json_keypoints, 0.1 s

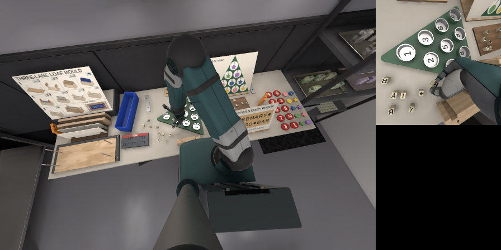R 318 244 85, -39 46 -80, 52 -60 -60, 6, tips 15 32 124, 15 61 126, 7 45 63. Base. Head -3 68. Camera -3 171 893, 37 -2 -93, -5 -100 0
{"arm": {"points": [365.4, 189.5, 181.2, 311.7, 252.2, 93.1, 325.3, 236.5, 77.5], "thumb": [15.1, 31.8, 124.0], "index": [15.4, 60.6, 125.5], "middle": [6.8, 45.0, 63.1]}, "base": [0.0, 0.0, 0.000], "head": [-0.046, 1.187]}

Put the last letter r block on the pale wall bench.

{"arm": {"points": [358.6, 231.8, 171.9, 296.4, 282.1, 82.0, 309.3, 272.7, 70.0], "thumb": [16.0, 41.9, 121.3], "index": [17.1, 50.7, 122.5], "middle": [6.8, 45.0, 62.9]}}
